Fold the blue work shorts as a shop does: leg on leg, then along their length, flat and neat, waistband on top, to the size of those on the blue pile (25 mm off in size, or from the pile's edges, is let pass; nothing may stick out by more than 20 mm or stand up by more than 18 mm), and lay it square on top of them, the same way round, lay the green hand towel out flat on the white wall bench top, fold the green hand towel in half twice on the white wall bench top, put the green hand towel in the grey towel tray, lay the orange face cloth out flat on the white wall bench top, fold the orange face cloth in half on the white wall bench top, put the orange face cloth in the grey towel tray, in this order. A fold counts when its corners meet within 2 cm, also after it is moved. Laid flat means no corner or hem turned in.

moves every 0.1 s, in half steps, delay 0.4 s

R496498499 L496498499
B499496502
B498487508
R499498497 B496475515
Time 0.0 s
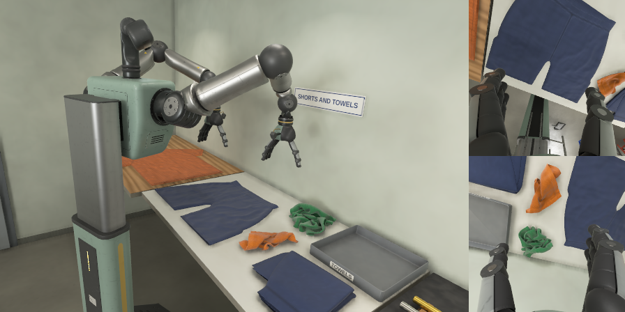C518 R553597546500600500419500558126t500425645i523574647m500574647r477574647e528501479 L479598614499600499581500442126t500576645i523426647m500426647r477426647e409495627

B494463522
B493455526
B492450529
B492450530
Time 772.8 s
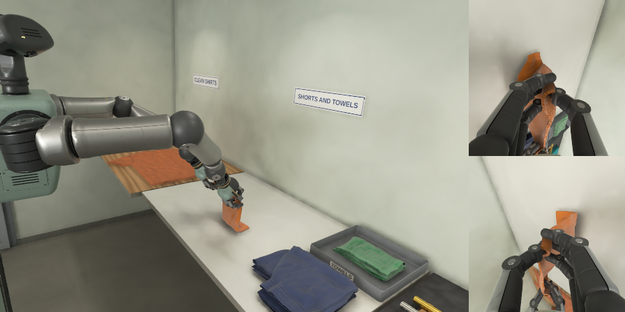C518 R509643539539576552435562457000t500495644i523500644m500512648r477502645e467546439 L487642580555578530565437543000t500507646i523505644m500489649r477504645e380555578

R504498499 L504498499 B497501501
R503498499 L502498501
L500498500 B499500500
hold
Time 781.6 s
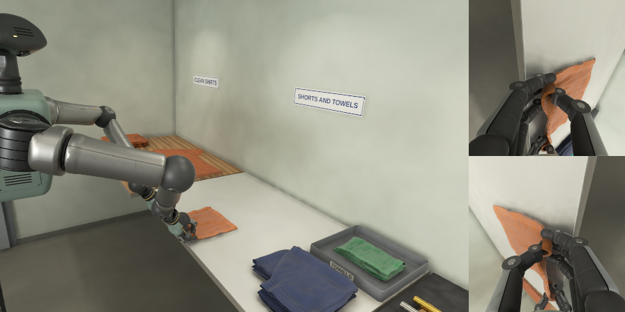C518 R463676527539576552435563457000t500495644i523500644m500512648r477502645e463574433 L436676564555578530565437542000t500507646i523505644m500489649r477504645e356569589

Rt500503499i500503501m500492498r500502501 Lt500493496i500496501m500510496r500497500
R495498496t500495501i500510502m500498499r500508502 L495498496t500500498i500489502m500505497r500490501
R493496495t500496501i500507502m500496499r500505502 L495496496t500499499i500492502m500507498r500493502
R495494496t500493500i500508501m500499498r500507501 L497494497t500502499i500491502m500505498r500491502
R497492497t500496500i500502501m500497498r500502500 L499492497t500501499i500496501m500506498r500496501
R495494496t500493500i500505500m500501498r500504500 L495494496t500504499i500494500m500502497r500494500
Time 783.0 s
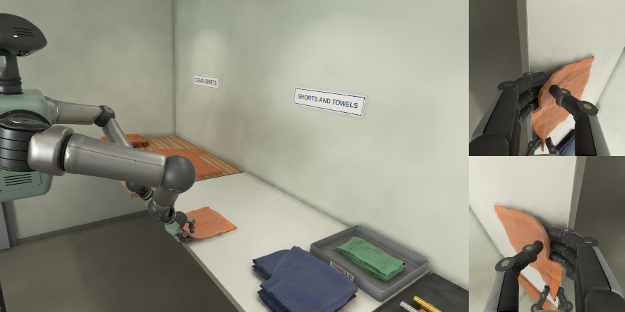C518 R460674525539576552435563457011t500485645i523513646m500513646r477513646e464573432 L434674562555578530565437542005t500514644i523489646m500491645r477490646e355568590

R489496494t500498500i500502500m500502500r500502500 L491494495t500502500i500498500m500498500r500498500
R490496492t500495500i500505500m500505500r500505500 L490494492t500504500i500495500m500496500r500495500
R490494492t500498500i500501500m500501500r500501500 L490494492t500502500i500499500m500499500r500498500
R488494491t500496500i500504500m500504500r500504500 L490496492t500505500i500495500m500496500r500495500
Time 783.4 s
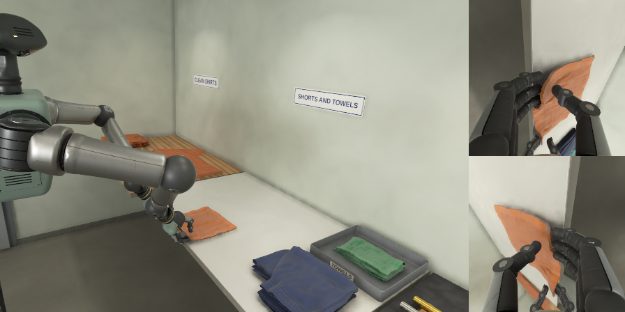C518 R458673524539576552435563457017t500482645i523517646m500517647r477517646e464573431 L432673561555578530565437542016t500517645i523484646m500484646r477485646e354568590

R486496491t500493500i500506500m500506500r500506500 L488496491t500507500i500493500m500493500r500493500
R486498491t500490500i500510500m500510500r500510500 L488496491t500510500i500490500m500490500r500490500
R488496491t500489500i500511500m500511500r500511500 L490496492t500511500i500489500m500489500r500489500
Rt500488500i500512500m500512500r500512500 L493498495t500512500i500488500m500488500r500489500
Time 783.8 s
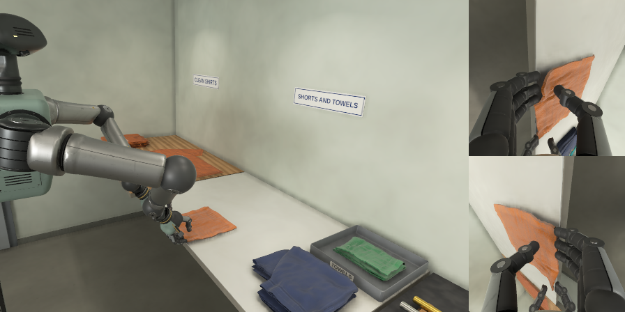C518 R456673523539576552435563457024t500478645i523520647m500520647r477520647e464573430 L430673560555578530565437542023t500521645i523481646m500481647r477480647e353568590

Rt500490500i500509500m500509500r500509500 Lt500510500i500490500m500490500r500491500
Rm500506500 Lt500507500r500494500
Li500497500
L499496497i500499500m500499500r500499500
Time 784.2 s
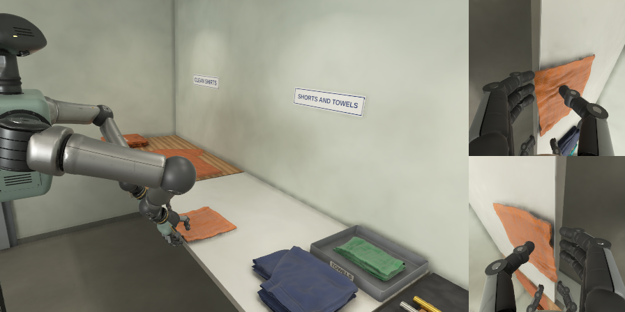C518 R454672521539576552435563457044t500469645i523530647m500530647r477530647e464573429 L428672559555578530565437542043t500531645i523470647m500470647r477470647e352568591

R500494500495502502500 L503494499496500505500t500502500i500499500m500499500r500498500
R501488503490504505500t500499500i500502500m500502500r500502500 L506490500493498512500m500499500
R506484506489506507500t500497500i500503500m500503500r500503500 L511488504492498516500t500505500i500496500m500496500r500495500
R510484508489506507500t500499500i500502500m500501500r500502500 L512486507492500516500t500502500i500499500m500498500r500499500
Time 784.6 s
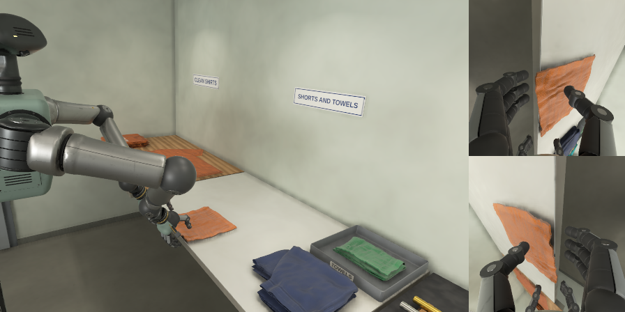C518 R454672521539576552435563457059t500461645i523537647m500537647r477537647e464573429 L428672559555578530565437542059t500538645i523462647m500462647r477463647e352568591

R510486508487504506500t500495500i500504500m500504500r500504500 L512488507490500516500t500504500i500496500m500496500r500496500
R509486510487504506500t500498500i500501500m500501500r500501500 L514488507490498516500t500501500i500498500m500499500r500499500
R509490510487504506500t500495500i500504500m500505500r500504500 L514492509491498518500t500505500i500495500m500495500r500495500
R511494510487504506500t500498500i500501500m500501500r500502500 L516496508491498518500t500502500i500499500m500499500r500499500
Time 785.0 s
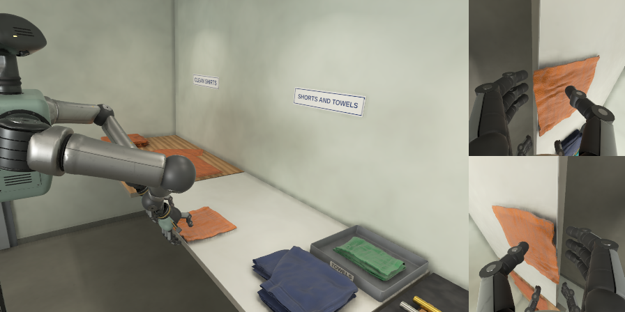C518 R455670522538581546431557455062t500460645i523539647m500539647r477539647e464573431 L430671559548584526570446546063t500541645i523461647m500461647r477460647e353567590

R515496512489504507500t500495500i500505500m500505500r500505500 L520498509489498517500t500505500i500496500m500496500r500496500
R519498513489504507500t500498500i500502500m500501500r500502500 L521502512489500517500t500502500i500499500m500499500r500499500
R522498514487504506500t500496500i500505500m500505500r500504500 L525504513491500520500t500505500i500495500m500495500r500495500
R524498517487504506500t500498500i500502500m500502500r500502500 L528504517491500520500t500502500i500498500m500498500r500498500
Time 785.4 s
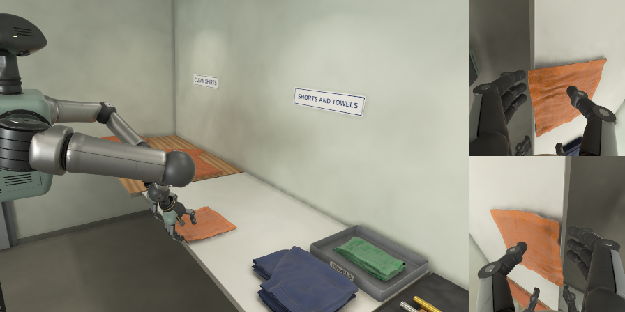C518 R457668524535586537427549452068t500456645i523542647m500542647r477542647e463572436 L433669561536591520576458550069t500544645i523457647m500457647r477457647e357564589

R525500520487504506500t500495500i500505500m500505500r500505500 L528504517489500519500t500504500i500495500m500495500r500495500
R525500520487504506500t500498500i500501500m500501500r500502500 L528504517489500517500t500502500i500498500m500498500r500499500
R524500517490502505500t500495500i500504500m500504500r500504500 L526504516492500516500t500505500i500495500m500495500r500496500
R521500514492502504500t500494500i500505500m500505500r500505500 L522506514492500516500t500507500i500493500m500493500r500493500
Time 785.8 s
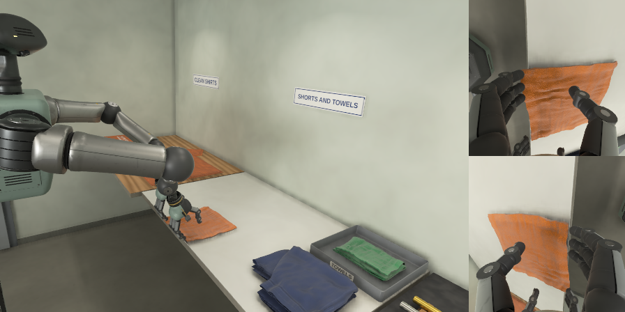C518 R462668528530591527423540450075t500453645i523546647m500546647r477546647e461570445 L439670565521597512581476553076t500548645i523454647m500454647r477454647e366563584

R516504510495502502500i500505500m500505500 L517510511493500514500t500510500i500491500m500491500r500490500
R510508508497500503500 L514512507494500511500i500493500m500493500
R505512504497500503500 L511516504495500507500
R506514502 L508516503496500505500
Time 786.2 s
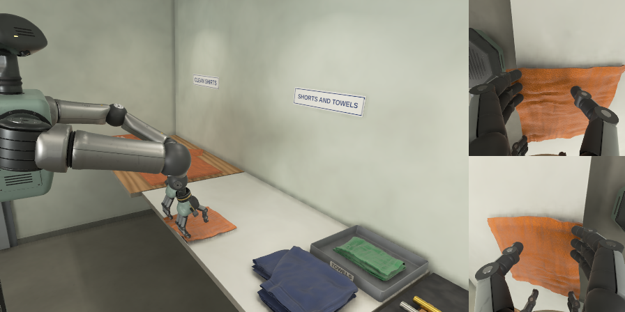C518 R467669532527594519421533448081t500450645i523549647m500549647r477549647e458570451 L444672568509599506583490554083t500551645i523450647m500450647r477451647e372564579

R502514501 L502512501499500504500
R498510499 L498508499
R498506499 L496506499
R498506499 L496504499
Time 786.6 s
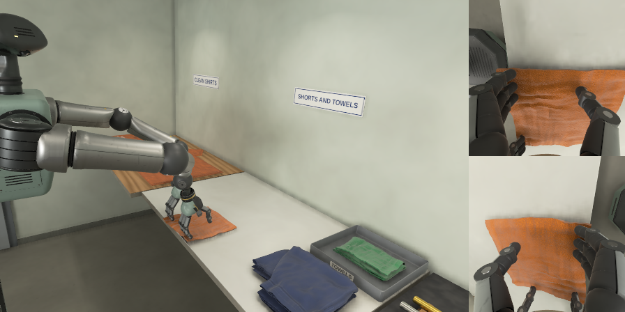C518 R470671534525595516420530448089t500446645i523552647m500552647r477552647e456571455 L447675569501600500584499555098t500559645i523443647m500443647r477442647e380567571

R499506497 L499504497
R499506497
Rr500501500
R499504497500500500500i500501500m500501500 L498500499
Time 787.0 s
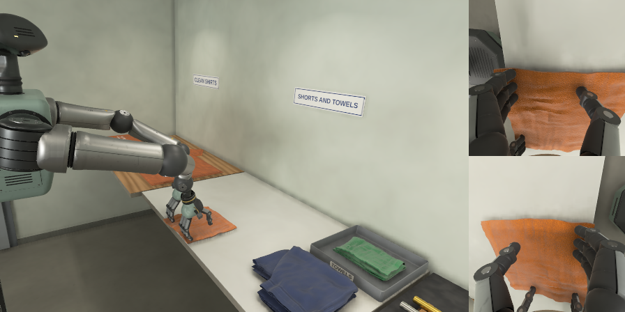C518 R470674534525595516420530448089t500445645i523553647m500552647r477552647e455572456 L447677570500600500584500555099t500559645i523442647m500443647r477442647e382569569

hold
hold
Rm500502500r500502500 L500502500
L502502501
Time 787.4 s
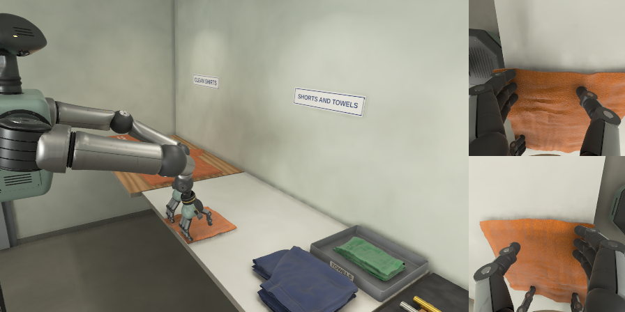C518 R470674534524596516420529448089t500445645i523552647m500552647r477552647e455573456 L447678569500600500584500555100t500559645i523442647m500442647r477442647e382569568

R501504498501502498500 L505502504501502498500
R501504498501504498500i500502500 L509502505
R501504498r500502500 L511500506501502498500r500501500
R503504499501504498500 L511500504500504500500m500501500
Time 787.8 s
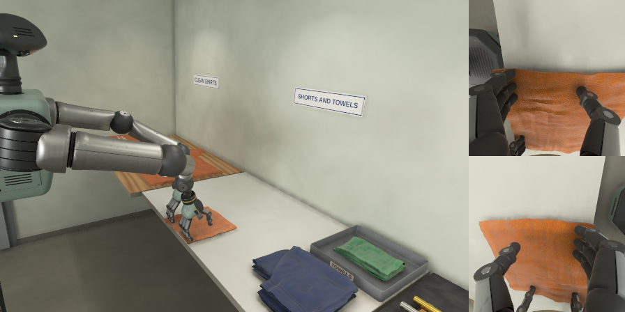C518 R470674534524596516420529448089t500445645i523552647m500552647r477552647e455573456 L447678570500600500584500555100t500559645i523442647m500442647r477441647e382570568

R503504499 L511502506503504499500t500501499i500501500
R503504499503504499500m500501500 L511500504503504499500
L509500505r500502500
R503504499501502498500 L507502505501502498500
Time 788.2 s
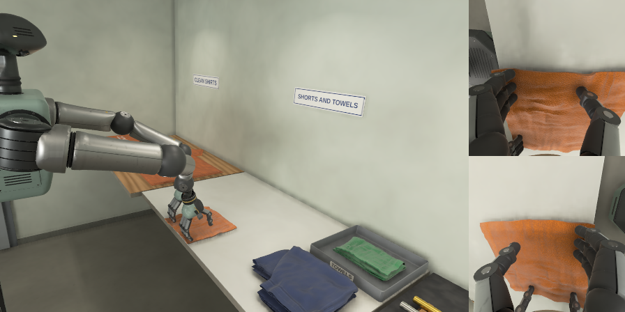C518 R471674534525596515419529450090t500445645i523553647m500554647r477554646e454573457 L450678571500600499585501553101t500559645i523441647m500441647r477441646e385570564

R503504499501502498500r500499500 L506500502m500502500
Rm500499500r500498500
R501498498i500499499 L500496500
R499492497i500499500 L500490500i500502500
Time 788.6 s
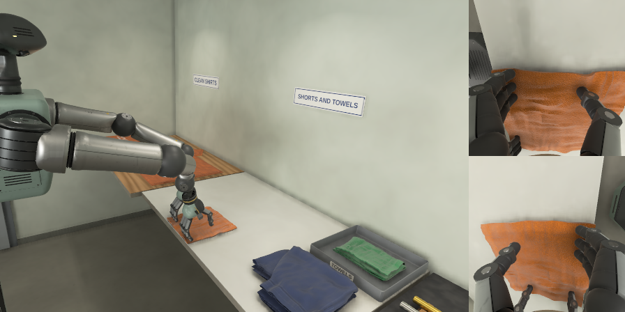C518 R471674534524596515418529451091t500445645i523554647m500554646r477555646e454573456 L452678572499600500586501551101t500560645i523441646m500441646r477441646e387571562

R498486499i500499500m500498501 L498482499
R498478499m500499500 L496476499i500501500m500500501
R499476497 L496476499i500499500m500499500r500499500
R499478497 L494480498i500499500
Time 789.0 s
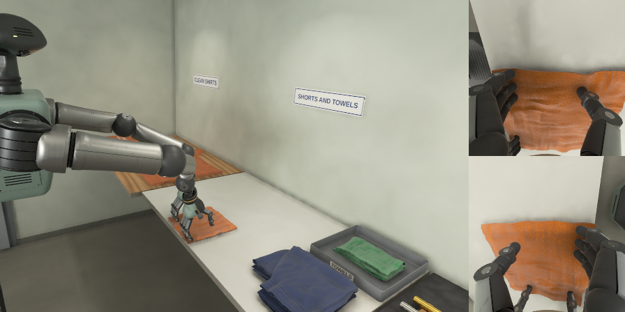C518 R471674534525596515417529452091t500445645i523554646m500554646r477554646e454573457 L452678572500600500586500551100t500560644i523442646m500442646r477442646e387571561

L496488499
L498494499
hold
hold
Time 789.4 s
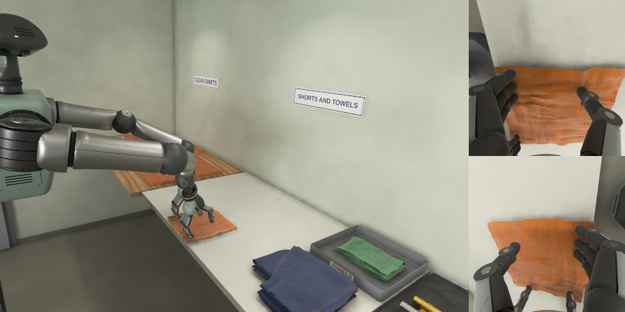C518 R471670534525596515417529452090t500445645i523553646m500553646r477553646e455571456 L453674572500600500586500551101t500560644i523442646m500442647r477442646e386568564

hold
hold
L495498496
hold
hold
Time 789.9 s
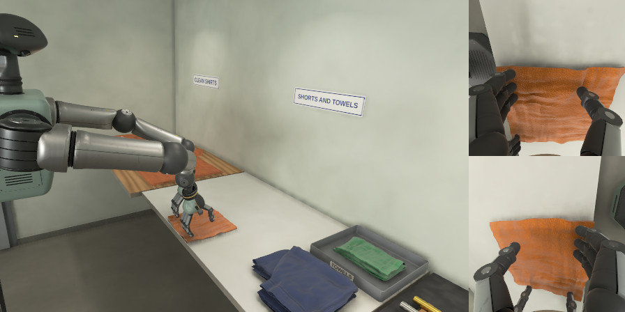C518 R471669534525596515417529452090t500445645i523553646m500553646r477553646e455570456 L453673572500600500586500551101t500560644i523442646m500442646r477442646e386567564

hold
R488496491t500498499i500502500m500502500r500502500e501492504 L480498491
R480496484497498501500e503494499 L464496483
R476496483497498503500t500497500i500503500m500503500r500503500e502502494 L460496481500498500500
R476500485t500499500i500501500m500501500r500501500e502502494 L463498480
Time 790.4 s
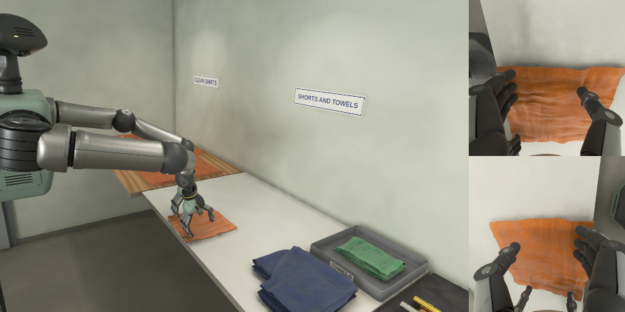C518 R471669534525596515417529452090t500445645i523553646m500553646r477553646e455570456 L452673572500600500586500551101t500560644i523442646m500442646r477442646e386567564

R478502486499498502500t500497500i500503500m500503500r500503500 L466500481501498498500e481494523
R480504484t500499500i500501500m500501500r500501500 L468500482
R480504484t500498500i500502500m500503500r500502500 L470498483501498498500
R478506484500498500500m500502500 L472500483501498496500
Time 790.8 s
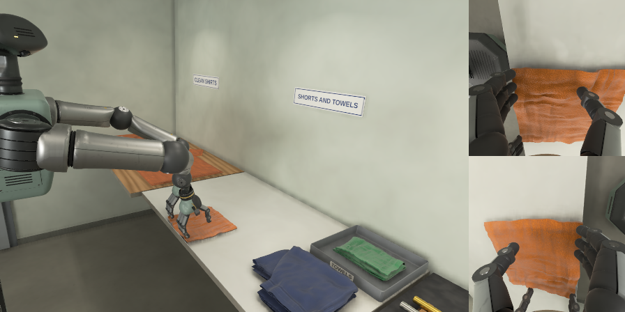C518 R467669531524596514418527451094t500443645i523555646m500555646r477555646e456570455 L446672569501600500586499552101t500560644i523442646m500442646r477442646e381566571

R480510484 L473506486505498493500
R480516484501498498500t500499500r500501500 L472510483508498490500
R480524484501498498500 L473516482510498484500
R484528486503498497500 L476520485511498481500
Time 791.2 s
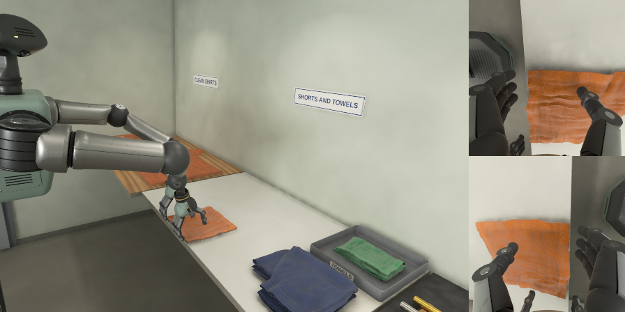C518 R462671528523596514418527449098t500441645i523557647m500557647r477557646e457570452 L439673566503600502585497553101t500560644i523442646m500442646r477442646e374564578

R485528488 L481522489512498483500
R488524491501498498500 L486520491510498484500
R494520494 L492516493506500489500
R497516497 L493514495505500493500
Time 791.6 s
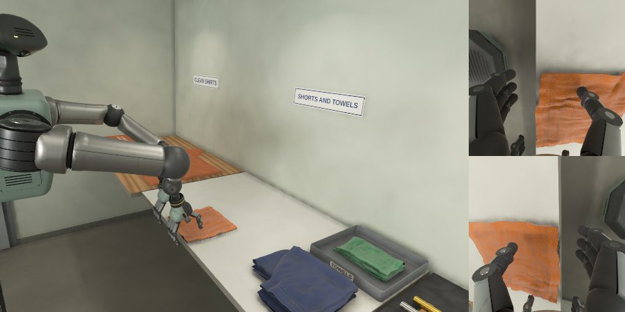C518 R459675525524596515419528448099t500441645i523557647m500558647r477558647e458572451 L434676563512599508583486553101t500560644i523442646m500442646r477442646e368565582

R499514497 L497514497504500495500
R497514497 L499514497503500497500
R497510497 L499510497501500496500
R499506497 L499506497
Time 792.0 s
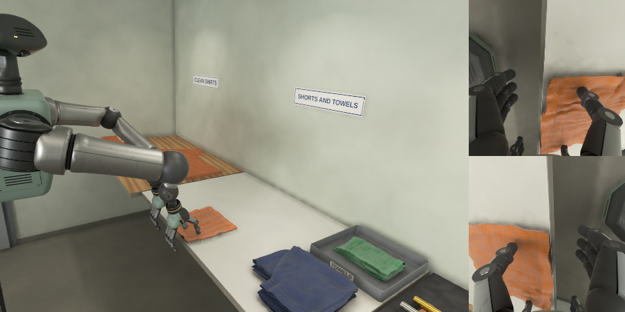C518 R457680524525596516420529448100t500441645i523557647m500558647r477558647e457576450 L432680562521597514581474553101t500560644i523442646m500442646r477442646e364569584

hold
R499502497 L498500499t500499501
L498500499
R497502497 L497500497t500498501
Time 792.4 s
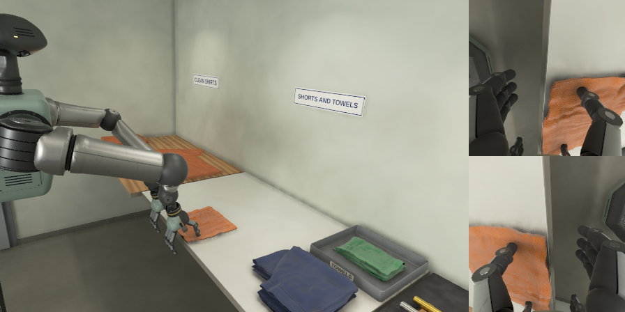C518 R457683524525595516420530448100t500440645i523557647m500558647r477558647e456578450 L432683561524596516580471552101t500560644i523442646m500442646r477442646e363571584

R495502496 L495500496
R494502494500500500500t500502501 L493500495500500500500
R492502493 L491502495503500499500t500497501
R490502492500498500500t500504501 L490502492
R487502489500498500500 L489500490t500496501
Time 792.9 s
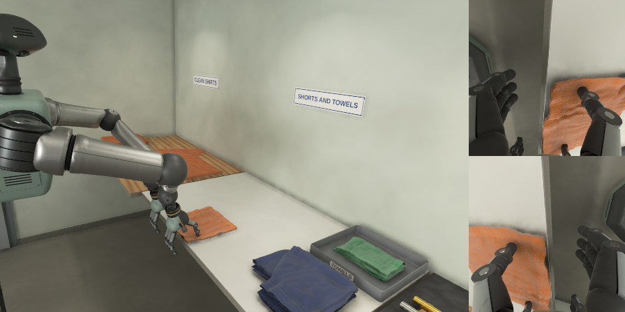C518 R457683524526595516420530448101t500439644i523557647m500558647r477558647e456578450 L432683561525596516580471552102t500561645i523442646m500442646r477442646e363571584

R485502488501500498500t500505501 L487500489501500498500
R483502488t500506501 L483502488
R483502488500500500500 L483502489501500498500t500496500
R482502485501500498500t500506501 L481502489
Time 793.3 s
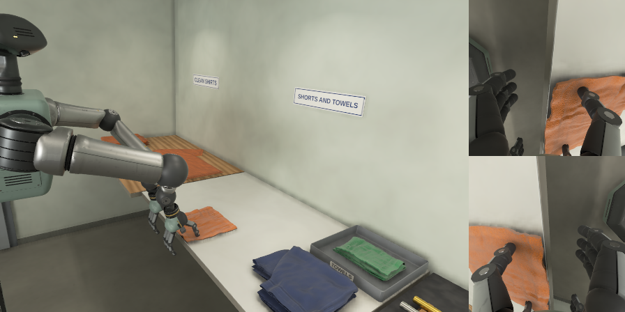C518 R455683523526595517420531448103t500438645i523557647m500558647r477558647e457578449 L430683560526595517580469552102t500562645i523442646m500442646r477442646e362571585

R480504484503500499500 L479502486501500498500t500496500
R478504484503500499500 L478502486503500499500t500496501
R478504484501500498500t500505501 L479502486503500499500
R485502488 L486502491
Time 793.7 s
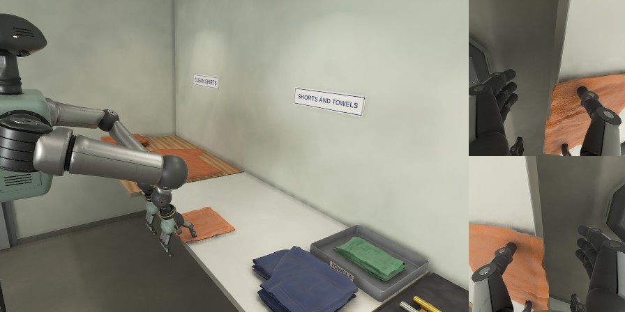C518 R452683521528594518421533448101t500439645i523557647m500558647r477558647e457579448 L427683558528594518579467552101t500560645i523442646m500442646r477442646e360572586

L493502495
hold
hold
R499502497
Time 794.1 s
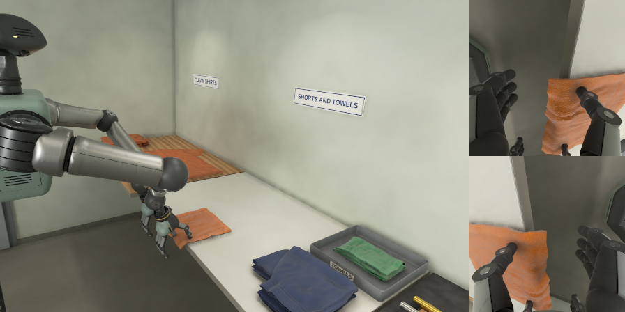C518 R448684518530593520422536449100t500440645i523557647m500558647r477558647e457580447 L424684556529594519578465551100t500559645i523442646m500442646r477442646e359573586

hold
hold
hold
hold
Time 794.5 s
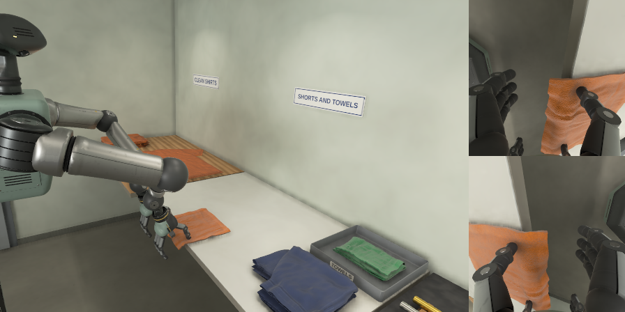C518 R448684518530593519422536449100t500440645i523557647m500558647r477558647e457580447 L423684556530593520578465551100t500560645i523442646m500442646r477442646e359573587

hold
Lt500497500
hold
hold
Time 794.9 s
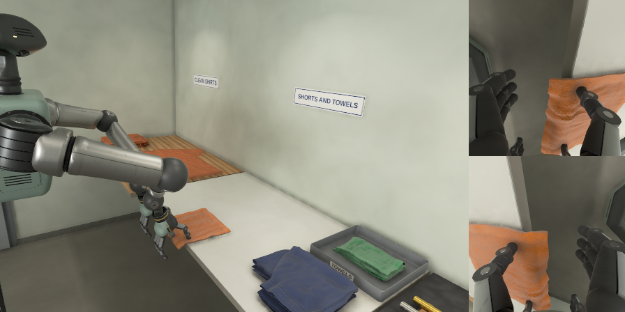C518 R448684518530593520422536449100t500440645i523557647m500558647r477558647e457580447 L423684555530593520578465551100t500560645i523442646m500442646r477442646e359573586

R499500497504500495500 L500498500504500495500
R501500498506500489500 L500496500506500489500e498500499
R500496500509500486500t500503500 L501496498509500486500
R502494501510498484500t500503500m500499500 L503494499511500483500i500501500m500501500r500501500
R504496501512500483500t500499499 L504498499513502481500t500501500
R506498502514500479500t500499499i500498500m500498500r500498500 L507500505514500479500t500501500i500502500m500502500r500502500
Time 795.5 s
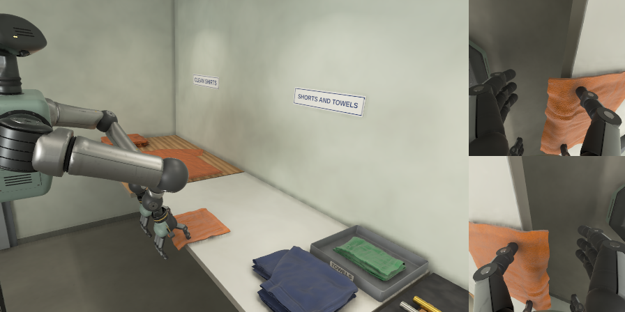C518 R448684518533592521423539450098t500442645i523557647m500558647r477558647e457580446 L423684556532592521577461551099t500558645i523442646m500442646r477442646e358573587

R507502505514500478500t500500499 L508500503514500478500t500498500r500502500
R507504505516498478500t500505501i500496501m500497501r500496501 L507504505515500476500t500500499i500502500m500502500r500502500e499512497
R508504503516498478500t500501500i500498500m500497500r500497500 L508504503514500478500t500499500e501514496
R509502503514500478500t500502500i500498500m500498500r500498500 L509502505514500478500t500496501i500503501m500504501r500504501e509510493
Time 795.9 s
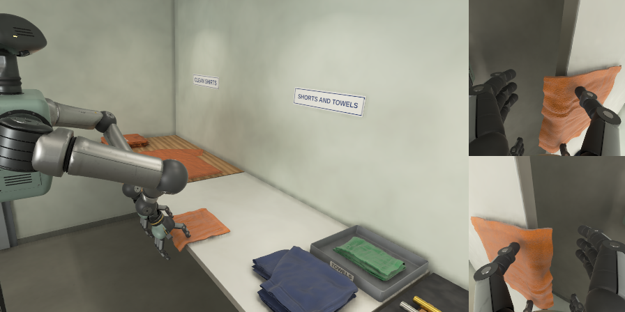C518 R449683519546584530430555454096t500444645i523557647m500557647r477557647e457582446 L425683556545584530570446546098t500558645i523443646m500443646r477443646e357575587

R510498508514500479500t500498500m500500499 L511498506514500479500t500498500i500503500m500504500r500504500e519506488
R512496509513500481500t500502500i500497500m500497500r500497500 L512496509513500481500t500496500i500505500m500505500r500505500e530500483
R514496507512500483500t500503500i500496500m500496500r500496500 L514496507511500481500m500504500r500504500e533502478
R514496507511500483500t500501500i500499500m500498500r500499500 L515496505511500483500i500505500m500505500r500504500e532508477
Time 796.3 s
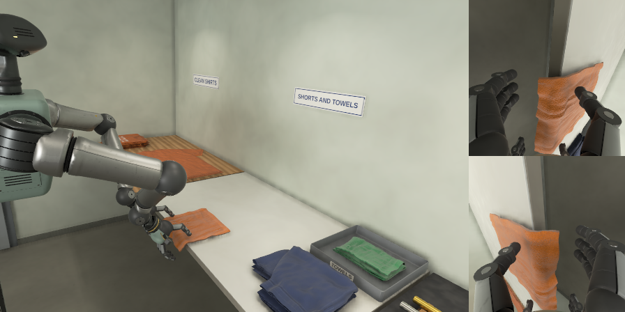C518 R451684520557573538439568460091t500446645i523554647m500554647r477554647e456583447 L427684557557573537561432540095t500557645i523444646m500444646r477444646e356577587

R509496505509500486500t500505500i500498500m500497500r500498500 L511496504507500486500t500498500i500504500r500504500e517516483
R503496503507500492500t500501500i500498500m500497500r500497500 L508496503506500489500t500497500i500505500m500505500r500505500e499524491
R500494500504500495500t500503500i500495500m500495500r500495500 L500494500505500493500t500496500i500504500m500504500r500504500e492520497
R497494497t500503500i500495500m500495500r500495500 L496492499t500496500i500505500m500505500r500505500e494512500
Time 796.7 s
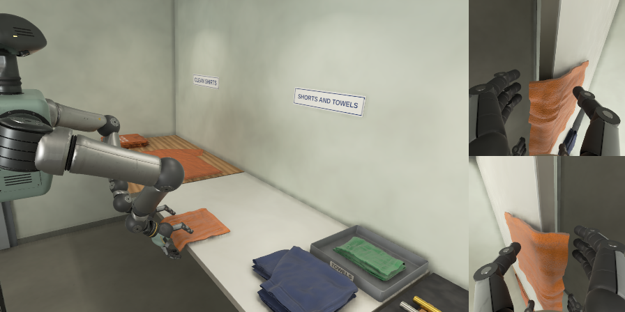C518 R455684522567560544450580467087t500447645i523551647m500552647r477551647e453582453 L430684560566561544551420533087t500553645i523449646m500449647r477449647e362578583

R497490497501500498500i500495500m500495500r500495500 L497488497t500496500i500504500m500504500r500504500e493506502
R497486497t500505500i500495500m500495500r500495500 L497486497501500498500t500496500i500505500m500505500r500505500e492504504
R497484497501500498500t500507500i500495500m500495500r500495500 L497484497t500496500i500504500m500504500r500504500e494502504
R497482497t500509500i500495500m500495500r500495500 L495482496501500498500t500495500i500505500m500505500r500505500e494500504
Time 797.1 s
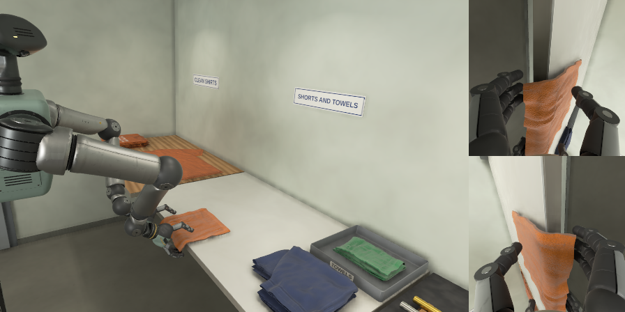C518 R456683523570554546454584470081t500449645i523548647m500548646r477548647e452582456 L431683560570554546546416530079t500551645i523454646m500454647r477454646e363581581

R497484497t500508500i500495500m500495500r500495500 L495484496i500504500m500504500r500504500e494498504
R497486497t500504500i500495500m500495500r500495500 L495486496t500495500i500505500m500505500r500505500e494500504
R497488497t500504500i500495500m500495500r500495500 L498486495t500495500i500504500m500504500r500504500e492502505
R497488497t500505500i500495500m500495500r500495500 L497488497t500494500i500505500m500505500r500505500e487504506
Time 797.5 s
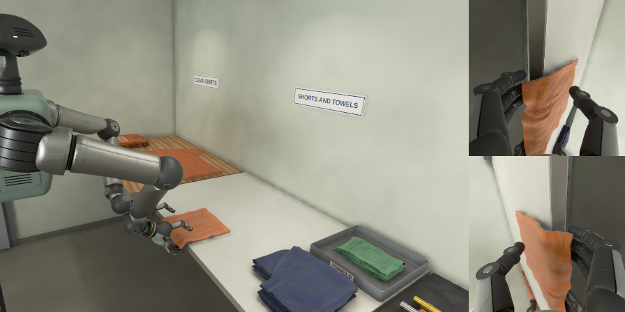C518 R455680523571553546455585471070t500454645i523543647m500542646r477542647e452582455 L431680560571554546545416529070t500547645i523459646m500459647r477459646e362581581

R497490497i500495500m500495500r500495500 L497490497t500495500i500505500m500505500r500505500e485508505
R497492497499500502500t500505500i500495500m500495500r500495500 L497492497499500502500t500494500i500505500m500505500r500505500e482506508
R495492496t500505500i500495500m500495500r500495500 L497492497t500495500i500505500m500505500r500505500e477506511
R497492497499500502500t500505500i500495500m500496500r500496500 L497492497499500502500t500495500m500503500e478508509
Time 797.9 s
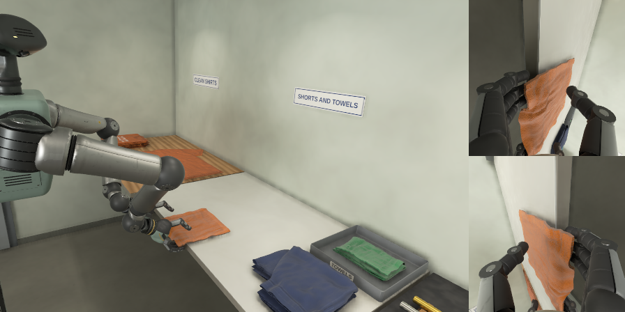C518 R455677522571553546455585471059t500460645i523537647m500537646r477537647e454581453 L430677560571553546544415529060t500542645i523464647m500464647r477464647e361581582

R497496497t500502500i500499500m500499500r500499500 Lt500495500i500502500e485506505
Rt500506499i500497500m500497500r500497500 L499496497t500499500
Rt500501500i500499500m500499500r500499500 Lt500496499i500503499m500503499r500503499
R501498498t500504499i500497499m500498499r500497499 Lt500498500i500501500m500501500r500501500
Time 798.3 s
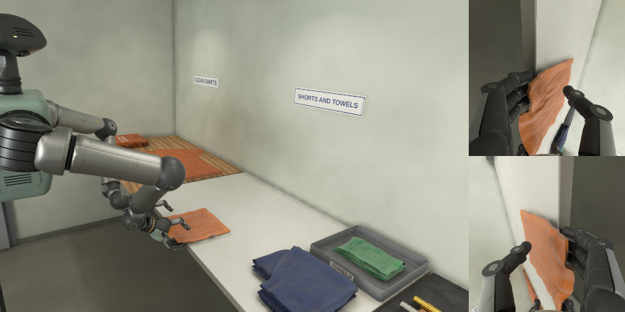C518 R454676522570554546455584470048t500465645i523532647m500531647r477531647e455581451 L430675560570554546545416530049t500536645i523470647m500470647r477470647e358581584

Rt500501500i500499500m500499500r500499500
Rm500500501 Lt500499500i500499500r500499500
Rt500499500i500501500m500501500r500501500 Lt500499500i500499500r500499500
hold
L501500498
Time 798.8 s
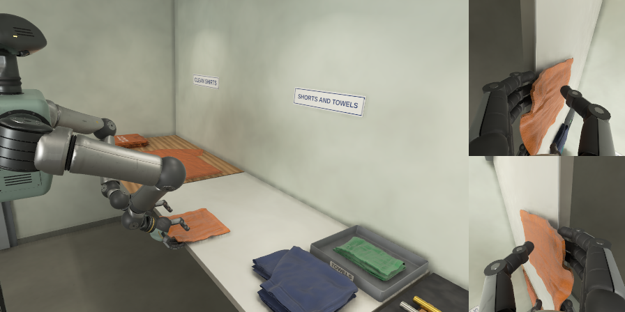C518 R454675522570555546454584470041t500470645i523528646m500529646r477529646e455581451 L430675559570555546546416530043t500532645i523472646m500472646r477472646e357582584

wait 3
Rt500503500i500497500m500497500r500497500 Lt500497500i500502500m500502500r500502500
Ri500499500m500499500r500499500 L497498497i500501500r500501500e489510502
R497500497t500501500 Lt500499500m500501500e486512503
Rt500501500 L496500499t500498500i500501500m500501500r500501500
Rt500504499i500498500m500498500r500498500 Lt500495499i500503500m500503500r500503500
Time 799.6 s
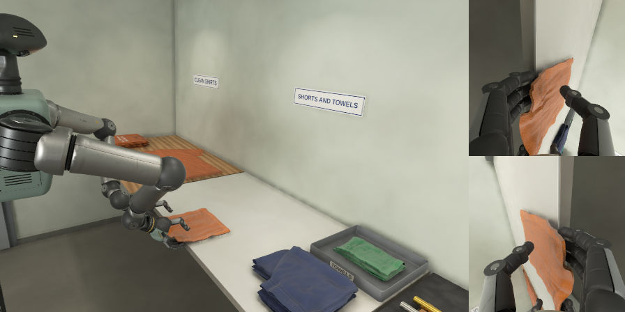C518 R454675522570555546454584470042t500469645i523529646m500529646r477529646e455581451 L430675559570555546546416530042t500531645i523471646m500471647r477471646e357582584

R499502497t500501500i500499500m500499500r500499500 L497500497t500497500e492510499
R497504497t500504500i500496500m500496500r500496500 L496504494t500495500i500504500m500505500r500504500e487514500
R495504496t500504500i500496500m500496500r500496500 L495506496t500499500i500501500m500501500r500501500e487514500
R495504496i500496500r500496500 L495504496t500497500i500501500m500502500r500501500e489512500
